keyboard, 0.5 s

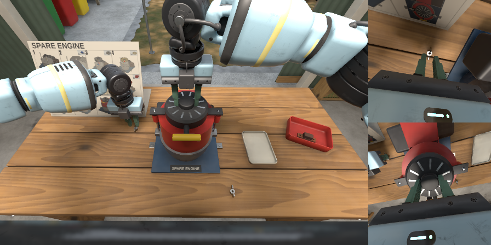R 6 304 313, 1 100 0, 100 -1 -1, 43. L -201 499 388, 0 100 0, 100 0 -1, 18. Base. Head 0 52. Camera 546, 0 79 62, 100 0 0

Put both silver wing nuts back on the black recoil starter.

R> f9 s1 x15
